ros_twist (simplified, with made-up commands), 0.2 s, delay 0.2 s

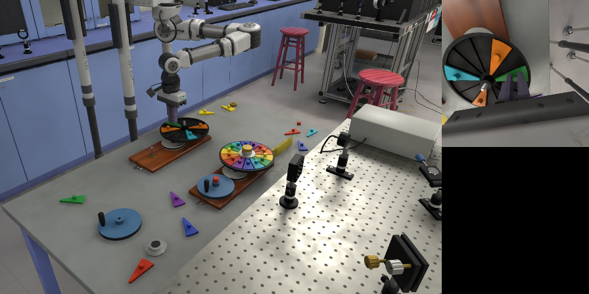R 427 -278 80, 0 0 -100, -98 20 0, 10. Base. Camera 1122 -1282 693, -37 77 -52, 89 45 2

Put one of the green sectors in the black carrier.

twist: {linear: {x: 0.002, y: 0.000, z: -0.003}, angular: {x: 0.00, y: 0.00, z: 0.00}}
gripper: {position: 0.025}
cmd_vel: {linear: {x: 0.000, y: 0.000}, angular: {z: 0.00}}
